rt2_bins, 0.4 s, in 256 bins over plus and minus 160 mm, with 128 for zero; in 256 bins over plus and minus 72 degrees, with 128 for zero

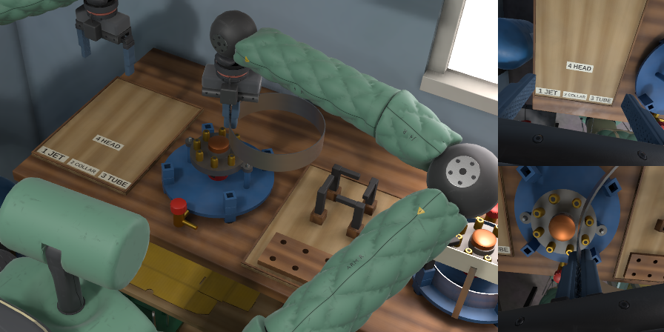R 581 7 206, 0 0 -100, 34 -94 0, 4. L 606 329 222, 0 0 -100, -5 -100 0, 110. Camera -453 -546 1188, 65 32 -69, 47 -88 4

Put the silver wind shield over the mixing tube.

0 117 192 98 128 128 128 254 128 128 128 128 128 128 0
